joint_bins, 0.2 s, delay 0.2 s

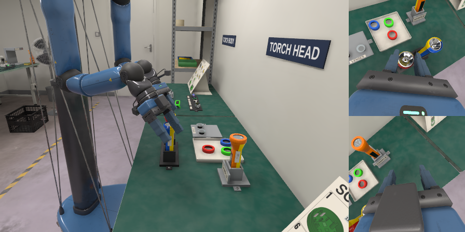R joints 14 -6 113 1 -65 -1, 529 -327 220, 65 -16 -74, -23 -97 0, 66. L joints -45 -10 112 -20 -63 -152, 432 -41 195, 65 -22 -73, -33 -94 0, 41. Torso joints 828. Base. Camera 702 -914 511, -26 90 -36, 96 28 2

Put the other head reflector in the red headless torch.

128 128 128 128 128 128 179 128 128 128 128 128 128 145 128 128 128 128
